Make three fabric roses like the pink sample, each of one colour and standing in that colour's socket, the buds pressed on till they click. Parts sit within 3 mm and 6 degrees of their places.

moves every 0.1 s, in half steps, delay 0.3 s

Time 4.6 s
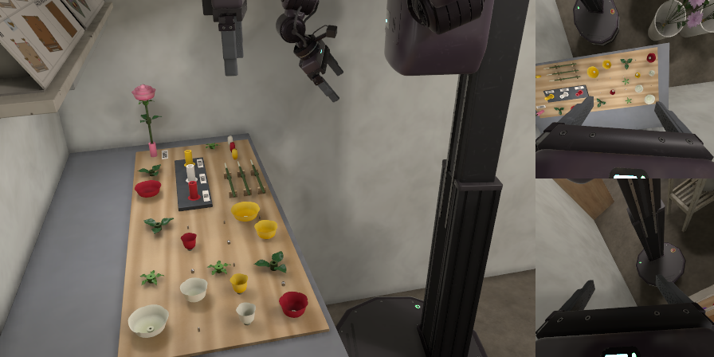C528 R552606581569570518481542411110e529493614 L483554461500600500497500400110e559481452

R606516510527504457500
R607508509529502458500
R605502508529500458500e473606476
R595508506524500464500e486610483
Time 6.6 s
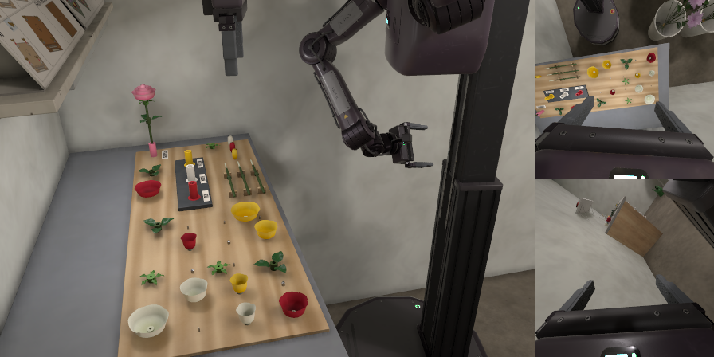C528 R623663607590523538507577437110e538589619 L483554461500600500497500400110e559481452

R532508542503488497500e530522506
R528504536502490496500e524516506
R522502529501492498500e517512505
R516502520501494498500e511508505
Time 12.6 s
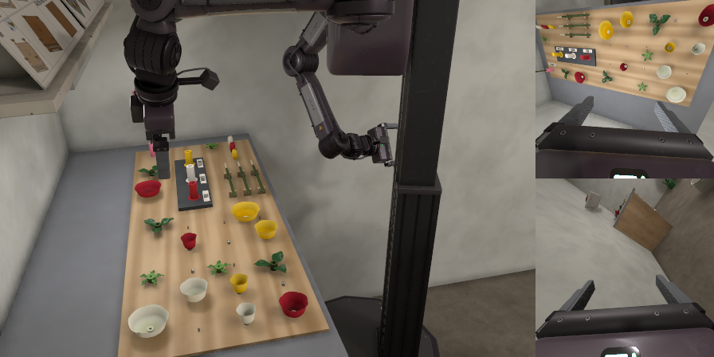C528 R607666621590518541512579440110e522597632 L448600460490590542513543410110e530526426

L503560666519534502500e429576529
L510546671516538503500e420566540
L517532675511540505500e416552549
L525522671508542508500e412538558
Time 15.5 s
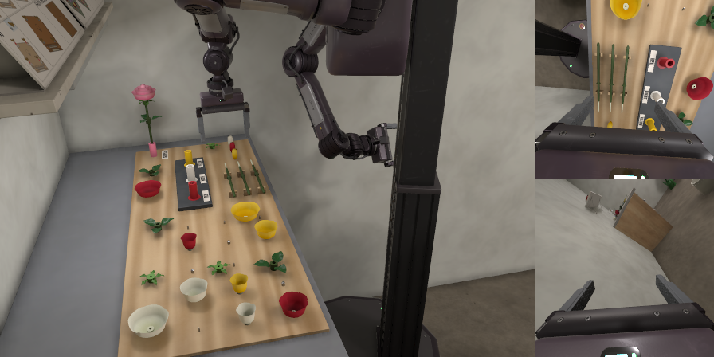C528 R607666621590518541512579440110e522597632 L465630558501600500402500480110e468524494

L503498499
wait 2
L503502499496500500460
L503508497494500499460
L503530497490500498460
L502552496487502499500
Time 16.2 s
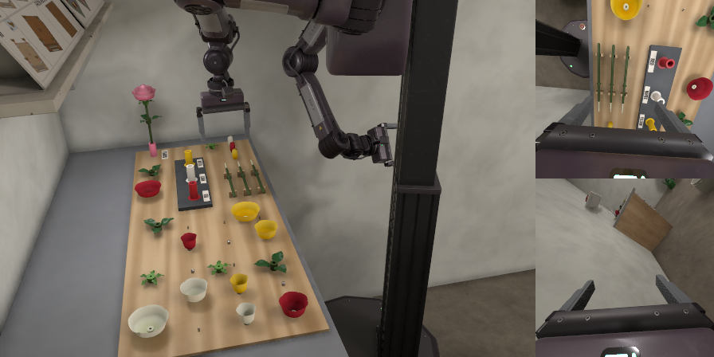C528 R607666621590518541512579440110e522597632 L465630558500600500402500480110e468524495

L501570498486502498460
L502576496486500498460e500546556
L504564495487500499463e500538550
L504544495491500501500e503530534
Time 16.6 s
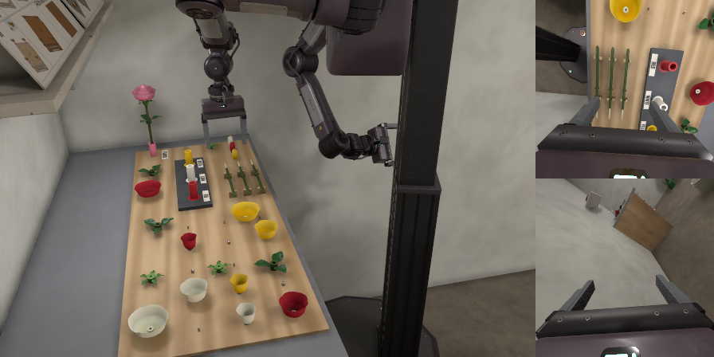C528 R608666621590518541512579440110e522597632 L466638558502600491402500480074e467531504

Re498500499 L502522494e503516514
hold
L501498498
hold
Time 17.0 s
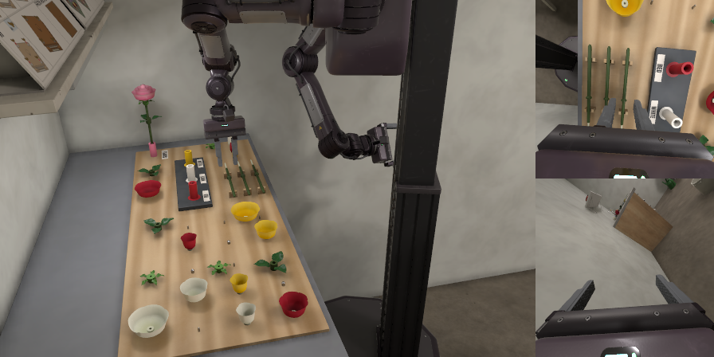C528 R608667622590518541512579440110e522598632 L466651557503598483402500480030e467537511

L501500498
L502514494
L504530491
L505536489
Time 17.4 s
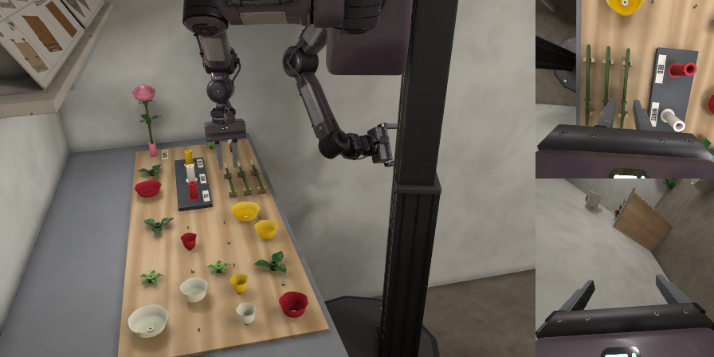C528 R608667621590518541512579440110e522597631 L466651557503598483402499480030e467537511

L504534491
L503530493
L502524494
L503514497
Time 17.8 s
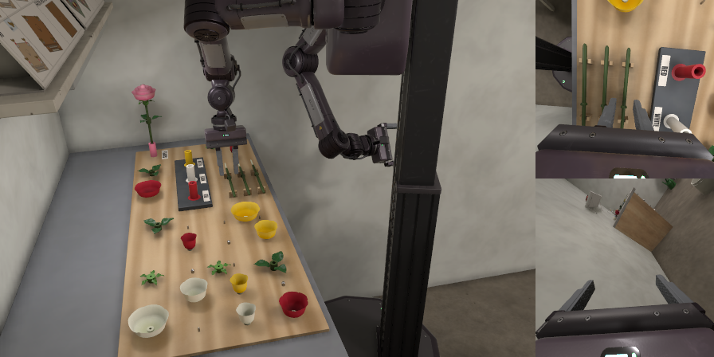C528 R607666622590518541512579440110e522597632 L466658556503598483402500480030e468542511

hold
hold
L501498498500500500470
hold
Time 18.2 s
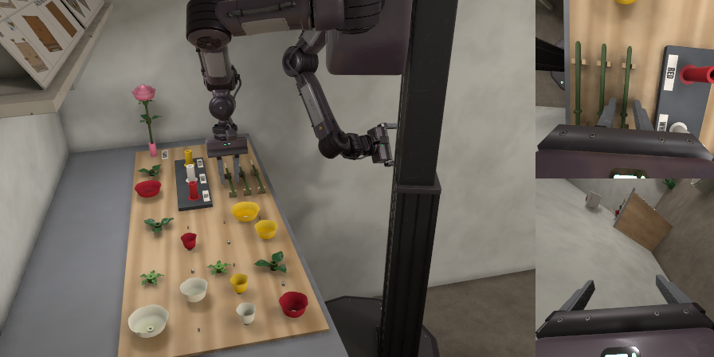C528 R608666622590518541512579440110e522597632 L466662555503598483402500480030e468544512

hold
hold
hold
hold
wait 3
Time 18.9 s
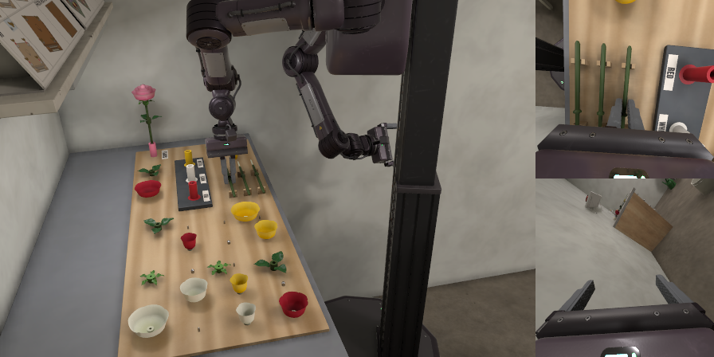C528 R608666622590518541512579440110e522597632 L466662555503598483402500480006e468544512

hold
L503482499503500499500
L503464499506498501500
L498456504517494505500e492464453
L497456507528490505500
L495456513534490506500
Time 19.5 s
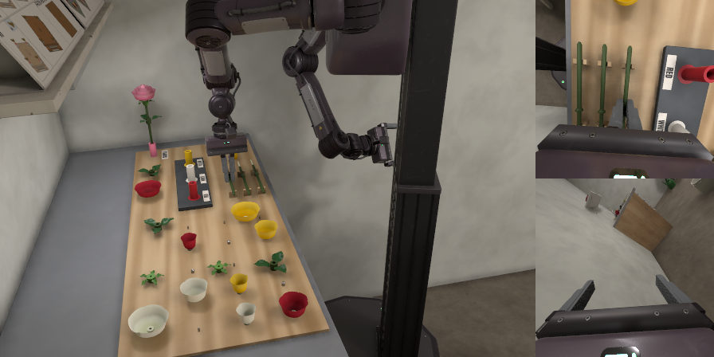C528 R607667622590518541512579440110e522597632 L466658555503599485402500480006e467542509

L488460517535490509500
L485462520535488510500
L482462521535488510500
L481464524535490510500
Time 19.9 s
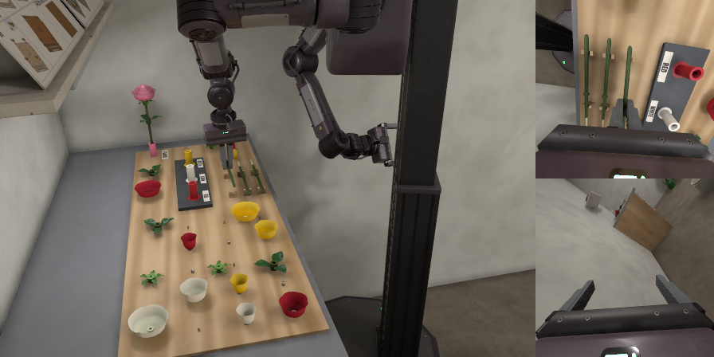C528 R608666621590518541512579440110e522597632 L464649558497600508404500472006e467536492

L477466527534490512500e514502443
L475468528534488512500e517504451
L472468529533490514500
L472470529533490514500
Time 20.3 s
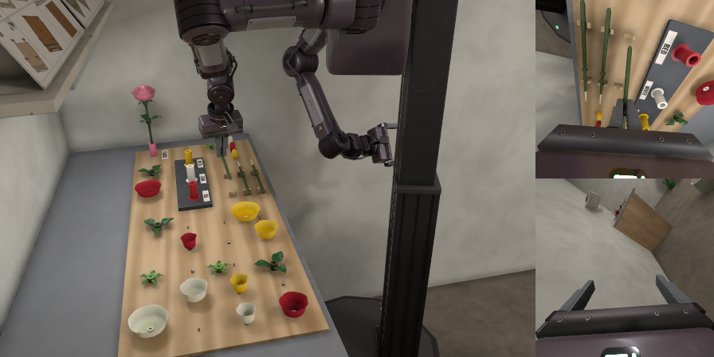C528 R608666621590518541512579440110e522597632 L459641564486592536407500463006e470535478

L470470531533488514500
L467470532534488517500
L466472533532490516500
L466472533532490518500e507524490
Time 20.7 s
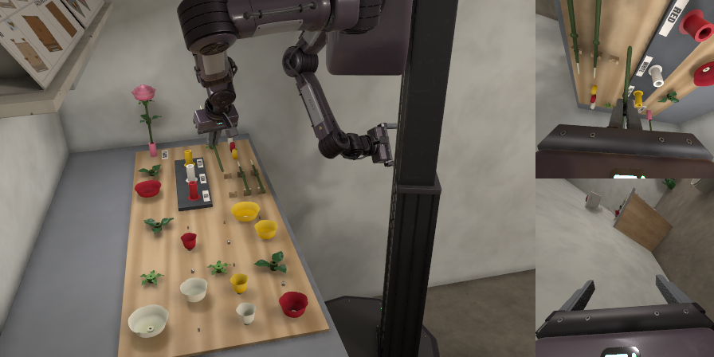C528 R607666621590518541512579440110e522597632 L451634571472579555411500455006e474539468

L466472533532488518500
L467474532532488518500
L467474532531490520500
L468474530530490521500
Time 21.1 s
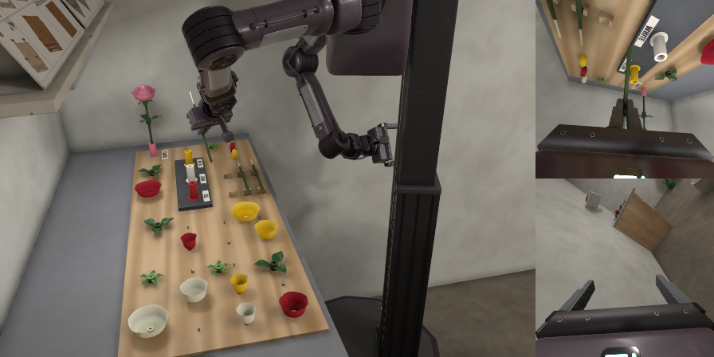C528 R607666621590518541512579440110e522597632 L444629577460562567414500449006e476545465

L469476528530488521500
L469480526530488521500
L475484524528490521500e501552538
L484496517523492516500e502544536
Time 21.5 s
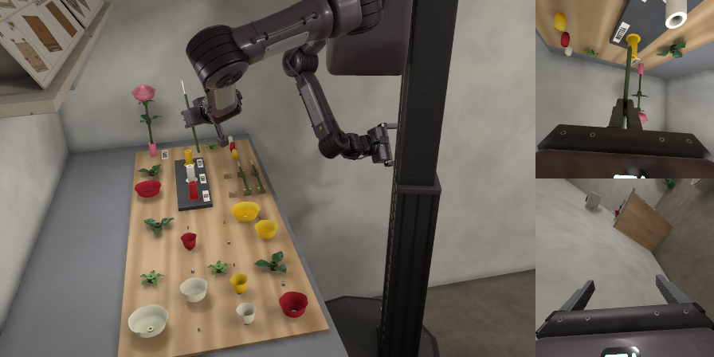C528 R607666621590518541512579440110e522597632 L436623584444535575420500441006e476554468

L492508508515494511500
L499508502
L502500501503500503500
hold
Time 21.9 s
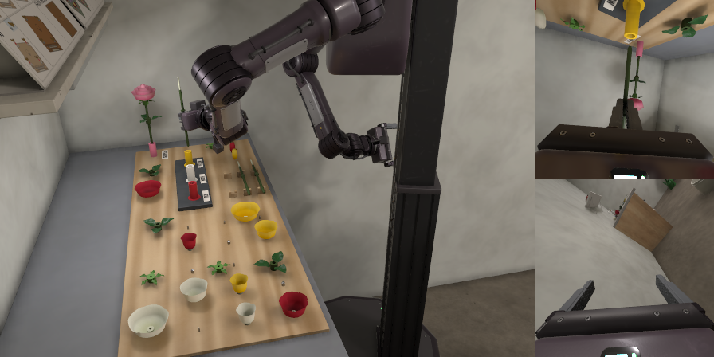C528 R607667622590518541512579440110e522597631 L432623587438518576423500436006e477564474

L503500499500500500500
L502500501
L502506501
L504516502
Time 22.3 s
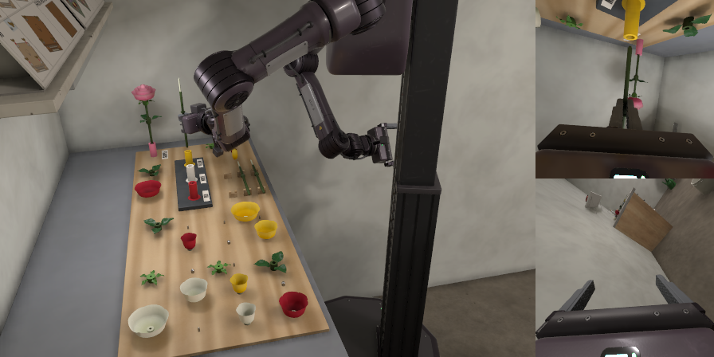C528 R608666621590518541512579440110e522597631 L432623587437517576423500436006e477565475

L502528501
L503534499
L503538499
L503540499e504522521
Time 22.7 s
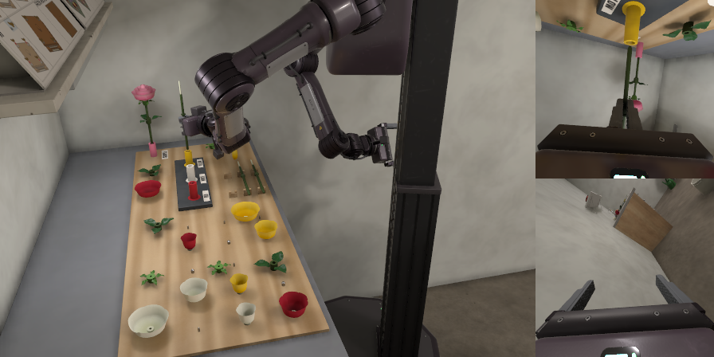C528 R608666621590518541512579440110e522597631 L432628588437517576423500436006e478567477

L503534499
L502524501
L503512499
hold
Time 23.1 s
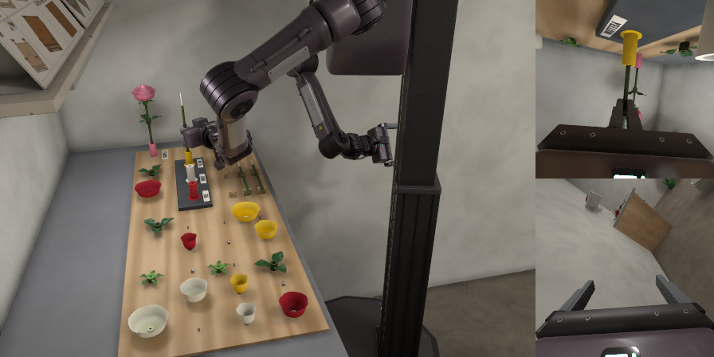C528 R607666621590518541512579440110e522597632 L432636588438517576423500437006e479572480

hold
L503498499500500500518
hold
hold
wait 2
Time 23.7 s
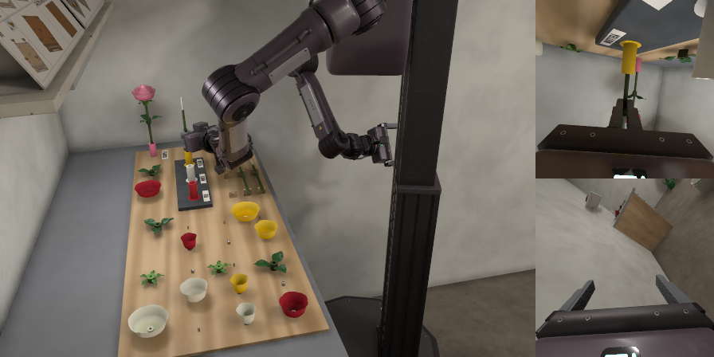C528 R607666621590518541512579440110e522597632 L432637588437517576423500436006e480573481

hold
L508498492
L518494477e512504472
L527496468495502496506e512494457
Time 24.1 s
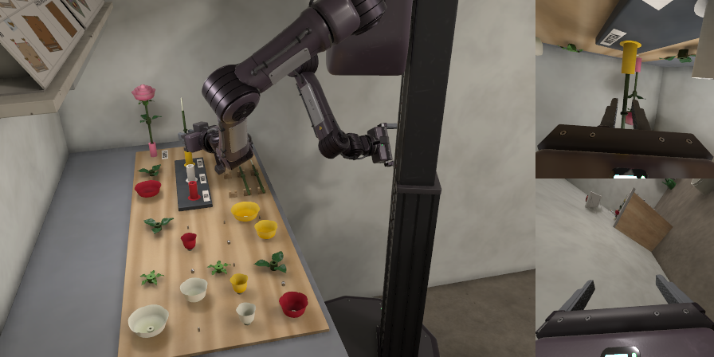C528 R608666621590518541512579440110e522597632 L432637588437517576423500436024e480573481

L531498468485506489500
L530504469478508484500
L528514475474510480500
L528524479472512479500
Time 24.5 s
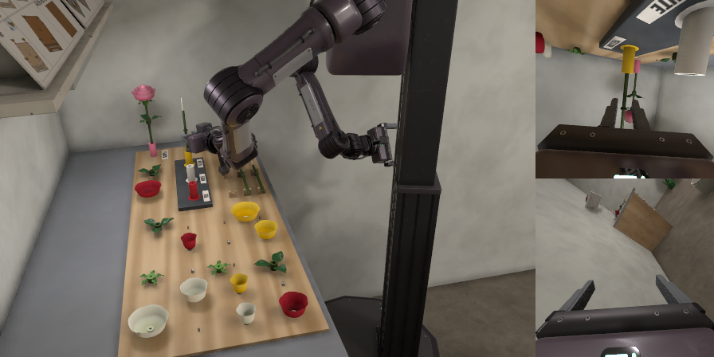C528 R608666621590518541512579440110e522597632 L438637581441526576421500439025e481570472

L527528483471512481500
L526534485469512480500
L524538489469512480500
L526538489468510482500e481472520
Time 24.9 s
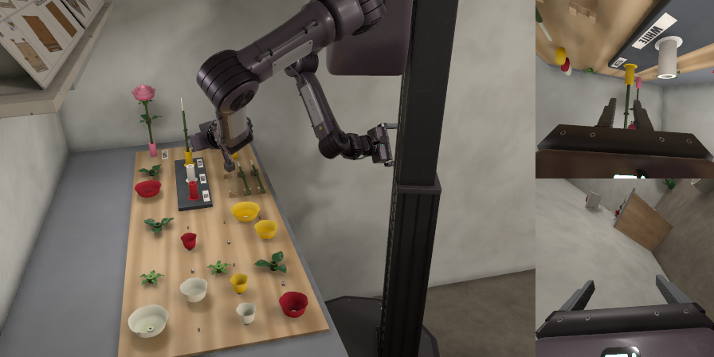C528 R607666621590518541512579440110e522597632 L443642577451547573417500444030e479561466

L528534490468510482500e480474526
L530528487468512482500e482476527
L532522485468512484500e480476531
L535514484468510484500e480476537
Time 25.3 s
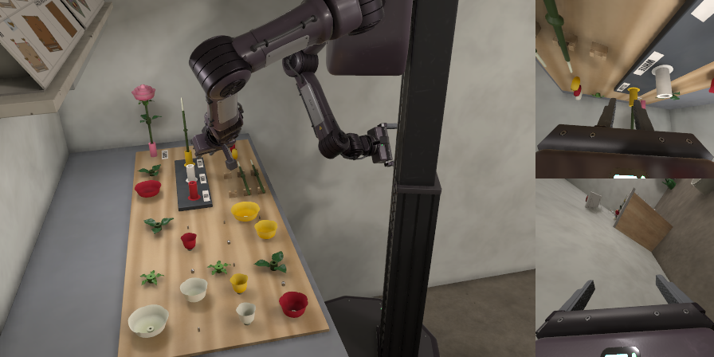C528 R607666621590518541512579440110e522597632 L448650574465569563413500451030e476555470

L538508483468510484500e481476540
L538502482467512486500e482476542
L541498480466512488500e483476545
L541492480466512488500e484478552
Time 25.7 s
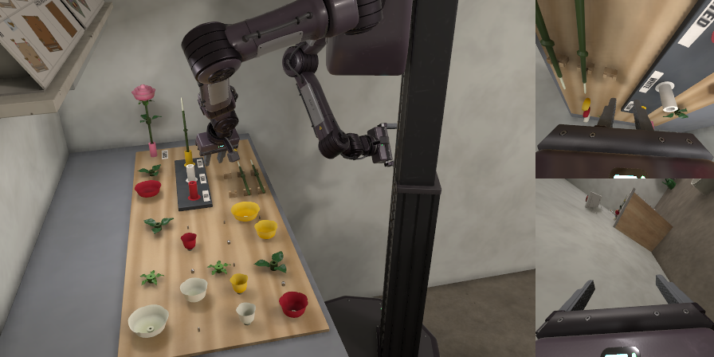C528 R607666621590518541512579440110e522597632 L456654570481588544408500460030e472550476

L544490479466510488500e485474557
L542488477466510488500
L542488479465512490500
L540490478465512490500
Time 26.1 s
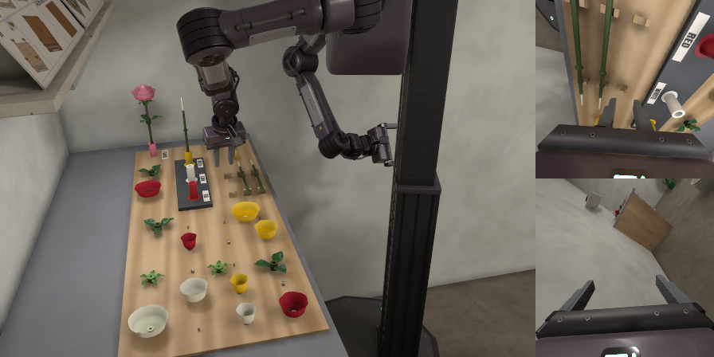C528 R608666621590518541512579440110e522597631 L464653566491596525406500467030e468544486

L539492480465510490500
L534496482467510490500
L528502481468510493500
L517506486476508494500
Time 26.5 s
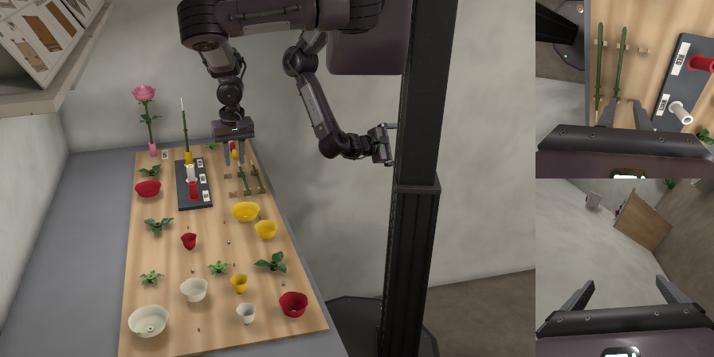C528 R607666622590518541512579440110e522597631 L473650561501600497403500476030e467541500

L509502493
hold
hold
hold
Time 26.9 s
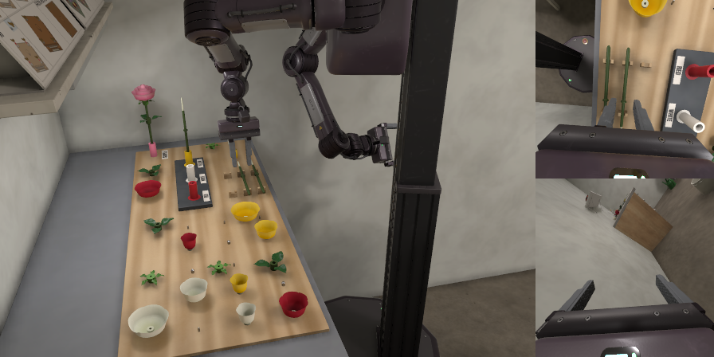C528 R608667622590518541512579440110e522597631 L476651559504598483402500480030e468542510

L502518494499500502500
L503534493
L504536491
L501532492e503516503
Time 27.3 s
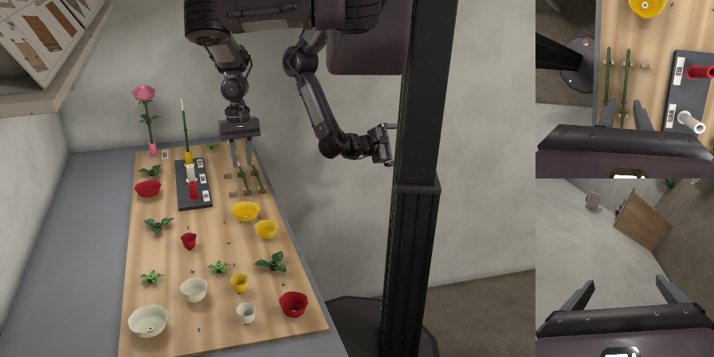C528 R608666622590518541512579440110e522597631 L476654558503598483402500480030e468543510

L503530493e503514503
L503526493e503514503
L504514495e502510501
Le500500500
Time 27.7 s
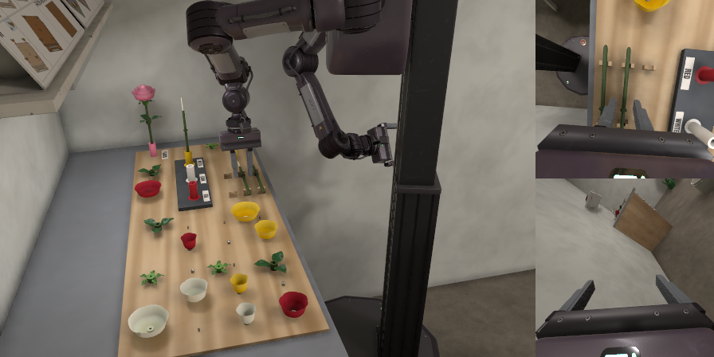C528 R607667622590518541512579440110e522597631 L476661557503598483402500480030e468547511

hold
L500498500500500500470
hold
hold
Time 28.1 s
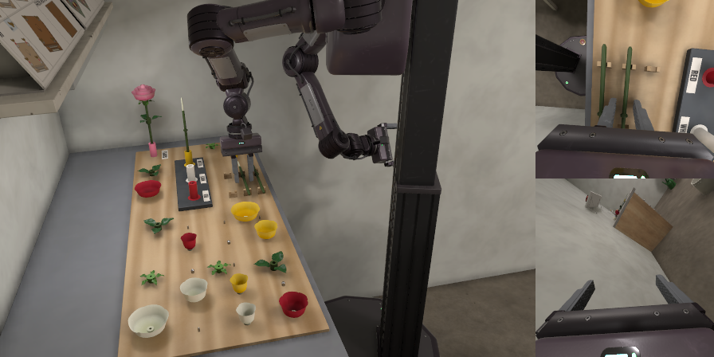C528 R608667622590518541512579440110e522597632 L476662557503598483402500480030e468548511

hold
hold
hold
hold
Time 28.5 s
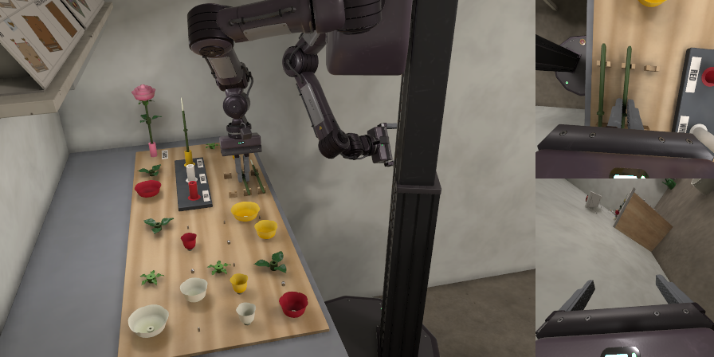C528 R607666622590518541512579440110e522597632 L476662557503598483402500480006e469548511

hold
L501482498502500501500
L501466498504498500500
L493462495516494503500
L485466489527492507500
L478468484534490508500
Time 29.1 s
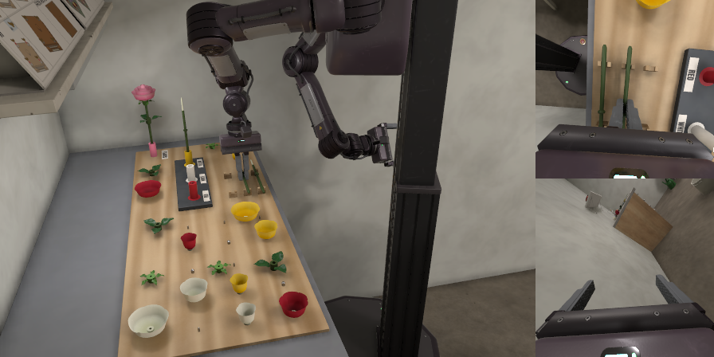C528 R607667622590518541512579440110e522597632 L476659557503599484402500479006e468546509

L475468483535488509500
L473470482537488509500
L470470483535490510500e526486394
L470470483534490512500e533486401
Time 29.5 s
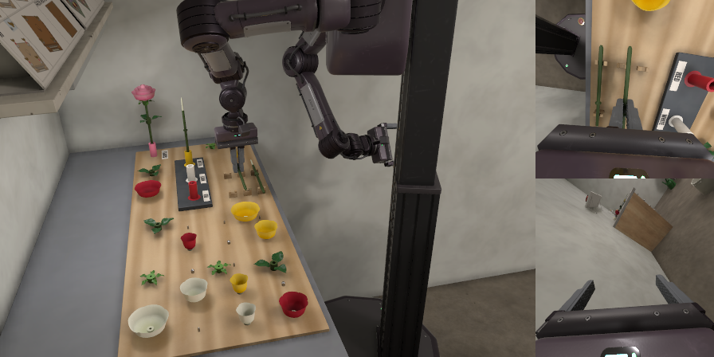C528 R607666621590518541512579440110e522597632 L471652554498600507404500472006e468541487

L471470486534490512500
L470470489534488512500
L469470491534488512500
L468468497533490514500
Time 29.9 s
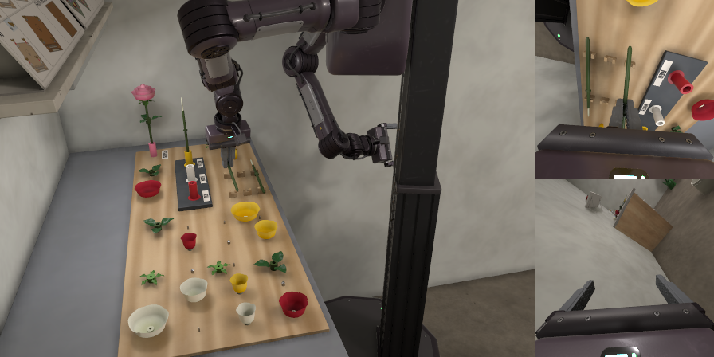C528 R607666621590518541512579440110e522597631 L464644550486593535407500463006e475539465

L468468504532490516500e550524439
L468468508532488516500e547530451
L467468512532488516500
L466466518532490518500
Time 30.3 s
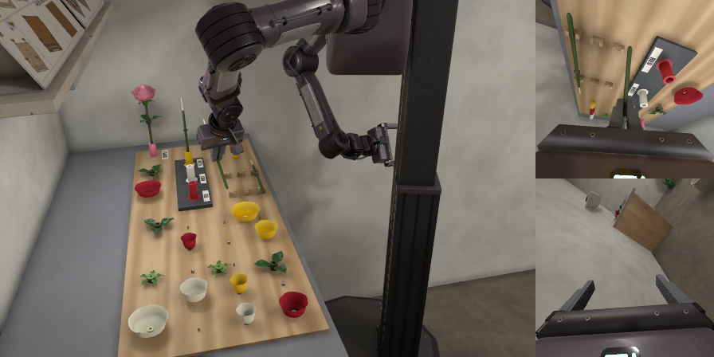C528 R607666621590518541512579440110e522597631 L456638550473579555410500455006e486542449

L465464520532490518500
L466464523532488518500
L468466525531488520500
L469468528530490521500
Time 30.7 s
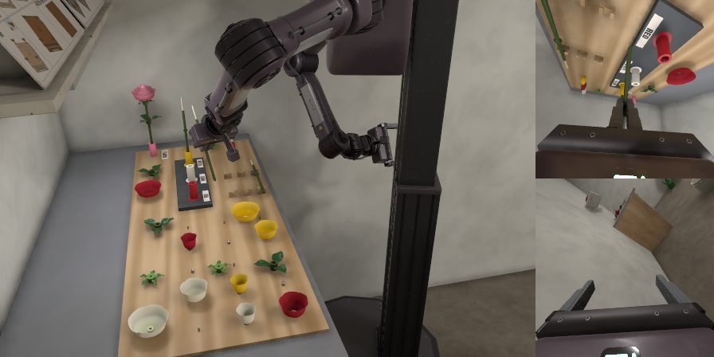C528 R607666621590518541512579440110e522597632 L448630554458560569414500448006e493547444

L469468526530490521500
L472472525530488521500
L475480522528488521500e484542532
L485496515523492516500
